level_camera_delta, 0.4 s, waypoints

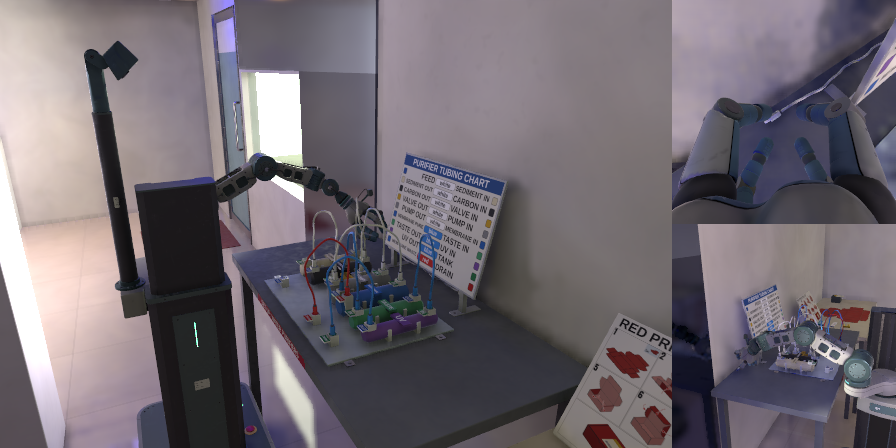R 158 652 1844, 72 67 -17, -62 52 -59, 51, tips 0 -35 158, 35 0 158, 0 35 157, -35 0 157. Base. Camera 728, -1 32 95, 100 2 0

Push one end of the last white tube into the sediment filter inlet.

R547512474500500500501i501500500m500501500r500500500 B500500500
